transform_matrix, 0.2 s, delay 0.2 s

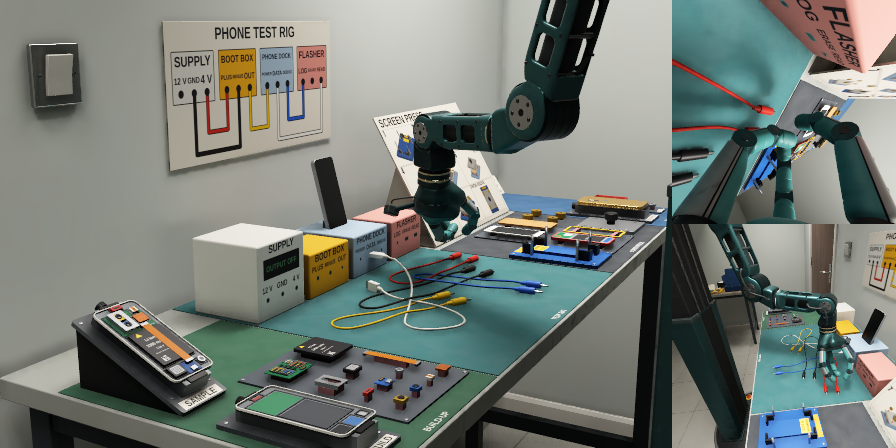R 433 -243 57, 9 -71 -70, 0 -70 71, 19, tips 0 7 139, 20 12 153, -20 12 153. Base. Camera -381 1265 454, 57 -79 -22, -81 -59 -1
matrix: 0.996 -0.003 0.092 0.433 0.063 -0.704 -0.708 -0.243 0.067 0.710 -0.701 0.057; gripper: 0.019; thumb: 0.000 0.007 0.139; index: 0.020 0.012 0.153; middle: -0.020 0.012 0.153
base: 0.000 0.000 0.000

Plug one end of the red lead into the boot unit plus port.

matrix: 0.995 -0.021 0.100 0.435 0.056 -0.712 -0.700 -0.247 0.085 0.702 -0.707 0.020
